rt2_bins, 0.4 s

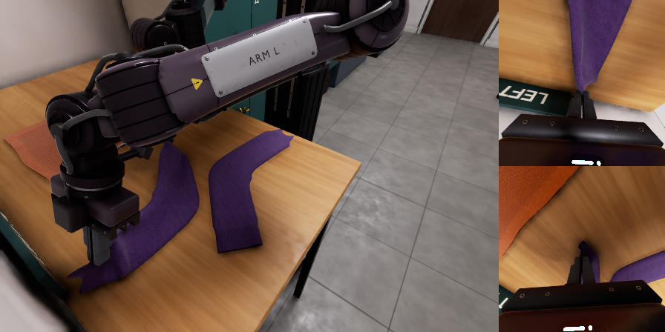R 366 -8 860, 12 6 -99, -89 44 -8, 3. L 599 176 862, 34 6 -94, -29 95 -4, 3. Base. Camera 584 472 1227, -53 -51 -68, -71 71 2

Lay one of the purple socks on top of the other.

0 141 85 167 123 102 169 255 92 122 167 98 129 203 255 128 128 128
